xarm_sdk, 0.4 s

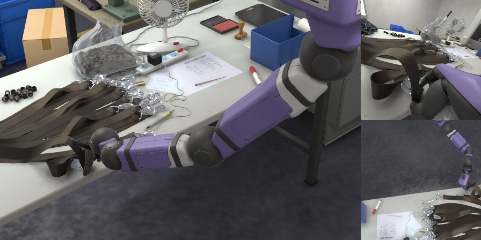R 625 234 18, 29 25 -93, 71 -71 3, 19, tips 15 16 122, 15 69 123, 7 32 70, -8 28 65, -17 31 57. Base. Camera -643 890 1139, 64 -51 -57, -63 -78 -1
arm.set_servo_cartesian([624.8, 234.3, 18.3, 178.0, -22.2, 45.6])
arm.set_gripper_position(175)
arm.move_thumb(15.0, 16.3, 122.1)
arm.move_index(14.8, 68.5, 122.9)
arm.move_middle(6.7, 32.5, 69.7)
arm.move_ring(-8.0, 28.4, 64.5)
arm.move_little(-17.1, 30.9, 56.6)
base.move(0.0, 0.0, 0.0)

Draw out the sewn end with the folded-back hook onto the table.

arm.set_servo_cartesian([636.3, 254.4, 18.1, 178.1, -22.2, 45.7])
arm.set_gripper_position(38)
arm.move_thumb(16.9, 37.5, 117.1)
arm.move_index(17.9, 47.9, 117.9)
arm.move_middle(6.6, 32.5, 70.2)
arm.move_ring(-8.2, 28.4, 63.1)
arm.move_little(-16.7, 30.9, 57.2)
base.move(0.0, -0.2, 0.0)
